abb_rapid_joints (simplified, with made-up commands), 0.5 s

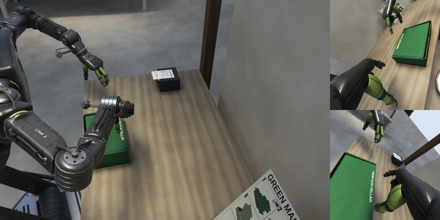R joints 78 66 -91 125 76 -42 4, 402 -155 166, 5 6 -100, 54 84 7, 56, tips 15 0 124, 27 102 125, 6 40 64, -10 38 59, -21 38 55. L joints 66 71 -80 131 68 -44 11, 379 165 163, 6 -6 -100, -60 79 -8, 96, tips 15 12 123, 24 -106 124, 6 -107 125, -10 -40 66, -21 -39 59. Torso joints 446. Base. Camera 198 -1001 989, 32 68 -67, 91 -42 1
T_ROB_R: MoveAbsJ [77.6,66.3,-90.9,125.1,75.6,-41.7,4.0], v10, fine, tool0;
T_ROB_R: g_MoveTo 56.2;
T_ROB_R: Set_thumb [15.3,0.0,124.5];
T_ROB_R: Set_index [27.0,102.3,125.1];
T_ROB_R: Set_middle [5.5,40.1,64.0];
T_ROB_R: Set_ring [-10.1,38.0,58.5];
T_ROB_R: Set_little [-21.1,37.9,54.6];
T_ROB_L: MoveAbsJ [66.2,70.8,-80.4,131.1,67.8,-44.1,10.9], v10, fine, tool0;
T_ROB_L: g_MoveTo 96.0;
T_ROB_L: Set_thumb [15.2,12.1,123.1];
T_ROB_L: Set_index [24.1,-106.1,124.1];
T_ROB_L: Set_middle [6.4,-106.5,124.9];
T_ROB_L: Set_ring [-10.0,-39.8,66.1];
T_ROB_L: Set_little [-21.4,-38.6,59.2];
Set_torso [446.5];
Set_base [0.0,0.0,0.0];

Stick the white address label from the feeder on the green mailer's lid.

T_ROB_R: MoveAbsJ [77.6,66.3,-90.9,125.0,75.6,-41.7,3.9], v10, fine, tool0;
T_ROB_R: g_MoveTo 56.4;
T_ROB_R: Set_thumb [14.8,-0.6,124.6];
T_ROB_R: Set_index [26.9,102.1,125.2];
T_ROB_R: Set_middle [5.7,39.3,63.8];
T_ROB_R: Set_ring [-10.5,38.3,58.1];
T_ROB_R: Set_little [-20.5,38.1,55.7];
T_ROB_L: MoveAbsJ [59.1,68.4,-76.9,121.3,51.5,-31.6,22.2], v200, fine, tool0;
T_ROB_L: g_MoveTo 71.4;
T_ROB_L: Set_thumb [15.4,-3.9,124.2];
T_ROB_L: Set_index [24.0,-87.0,125.5];
T_ROB_L: Set_middle [6.3,-88.4,125.0];
T_ROB_L: Set_ring [-10.3,-39.7,66.5];
T_ROB_L: Set_little [-20.9,-38.6,59.6];
Set_base [-0.2,0.0,0.0];
